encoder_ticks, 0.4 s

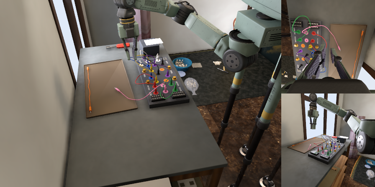R joints 63 108 -69 89 115 -108 -60, 701 -111 233, -2 11 -99, 100 8 -1, 15. Torso joints 578. Base. Camera 782 781 728, -10 -77 -63, -98 17 -5
2769,3276,1268,3059,3357,816,1365,15,578,0,0,2048

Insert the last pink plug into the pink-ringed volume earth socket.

2723,3209,1132,3044,3224,912,1062,15,579,0,0,2048
